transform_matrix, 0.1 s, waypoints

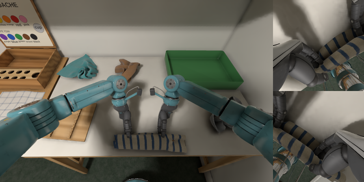R 338 -108 47, -95 15 -28, 29 0 -96, 25, tips 15 28 124, 21 67 125, 4 68 125. L 337 33 47, -95 -16 -28, -29 0 96, 26, tips 15 -27 124, 21 -67 125, 4 -68 125. Base. Head 0 52. Camera 137 0 596, 62 0 -78, 0 -100 0
right matrix: 0.144 0.288 -0.947 0.338 0.989 0.001 0.151 -0.108 0.045 -0.958 -0.285 0.047; gripper: 0.025; thumb: 0.015 0.028 0.124; index: 0.021 0.067 0.125; middle: 0.004 0.068 0.125
left matrix: 0.155 -0.287 -0.945 0.337 -0.987 -0.003 -0.161 0.033 0.043 0.958 -0.284 0.047; gripper: 0.026; thumb: 0.015 -0.027 0.124; index: 0.021 -0.067 0.125; middle: 0.004 -0.068 0.125
base: 0.000 0.000 0.000
head: 0.000 0.901

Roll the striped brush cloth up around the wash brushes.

right matrix: 0.144 0.281 -0.949 0.351 0.989 0.002 0.150 -0.108 0.044 -0.960 -0.278 0.049; gripper: 0.033; thumb: 0.015 0.022 0.124; index: 0.021 0.071 0.125; middle: 0.004 0.071 0.125
left matrix: 0.156 -0.285 -0.946 0.350 -0.987 -0.004 -0.161 0.033 0.043 0.959 -0.282 0.048; gripper: 0.032; thumb: 0.015 -0.024 0.124; index: 0.021 -0.069 0.125; middle: 0.003 -0.072 0.125
head: 0.000 0.909
